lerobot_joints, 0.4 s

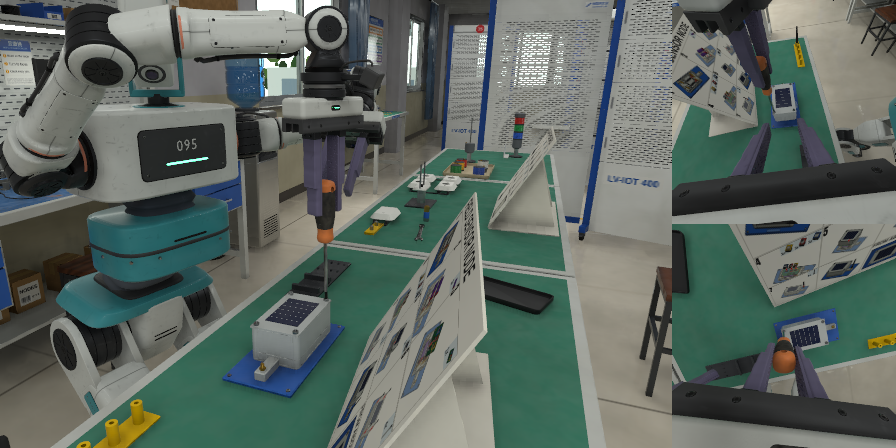R joints 128 2 -113 61 -48 92 59, 500 -11 230, 1 0 -100, -14 -99 0, 32. L joints 98 62 -73 116 -63 67 -17, 430 108 229, 20 -68 -71, -96 -29 0, 46. Torso joints 254. Base. Camera 959 -608 427, -57 77 -29, 81 59 1
{"right_j1.pos": 127.5, "right_j2.pos": 2.4, "right_j3.pos": -113.2, "right_j4.pos": 60.7, "right_j5.pos": -48.0, "right_j6.pos": 92.4, "right_j7.pos": 59.2, "right_grip.pos": 25, "left_j1.pos": 97.7, "left_j2.pos": 62.3, "left_j3.pos": -72.7, "left_j4.pos": 116.2, "left_j5.pos": -63.0, "left_j6.pos": 66.6, "left_j7.pos": -16.9, "left_grip.pos": 36, "t1.pos": 253.9, "forward.pos": 0.0, "left.pos": 0.0, "turn_left.pos": 0.0}

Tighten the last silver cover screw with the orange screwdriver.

{"right_j1.pos": 131.2, "right_j2.pos": -0.2, "right_j3.pos": -121.7, "right_j4.pos": 60.3, "right_j5.pos": -39.9, "right_j6.pos": 88.9, "right_j7.pos": 110.8, "right_grip.pos": 0, "left_j1.pos": 97.7, "left_j2.pos": 62.2, "left_j3.pos": -72.7, "left_j4.pos": 116.0, "left_j5.pos": -63.0, "left_j6.pos": 66.6, "left_j7.pos": -17.0, "left_grip.pos": 36, "t1.pos": 253.8, "forward.pos": 0.0, "left.pos": 0.0, "turn_left.pos": 0.0}
